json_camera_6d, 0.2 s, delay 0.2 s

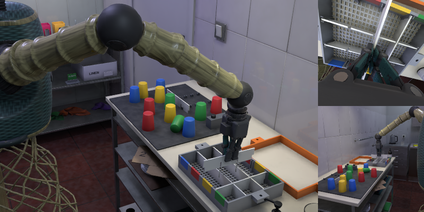R 248 171 1334, -5 91 42, 46 39 -80, 3. Base. Camera 841, 1 -90 -44
{"arm": {"position": [0.248, 0.171, 1.334], "rotation": [0.886, -0.149, 0.440, 0.461, 0.391, -0.796], "gripper": 0.003}, "base": [0.000, 0.000, 0.000]}

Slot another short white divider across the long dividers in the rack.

{"arm": {"position": [0.247, 0.187, 1.343], "rotation": [0.886, -0.149, 0.440, 0.461, 0.392, -0.796], "gripper": 0.000}, "base": [0.000, 0.000, 0.000]}
